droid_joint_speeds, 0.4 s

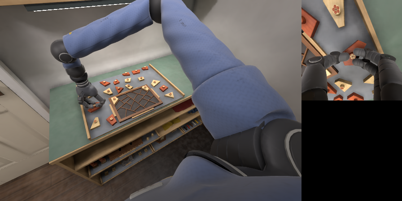R joints 107 18 -112 104 -71 11 120, 721 11 874, 1 -1 -100, 57 82 0, 7, tips 0 -17 159, 15 13 160, -15 12 160. Torso joints 618. Base. Camera 126 -44 1434, 59 -35 -73, -51 -86 0

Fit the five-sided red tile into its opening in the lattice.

[0.05, 0.00, 0.01, 0.01, -0.01, 0.05, 0.00, 0.97, 0.000, 0.000, 0.000, 0.000, 0.000, 0.000, 0.000, 0.000, 0.000, 0.000, 0.000, 0.000, 0.000]
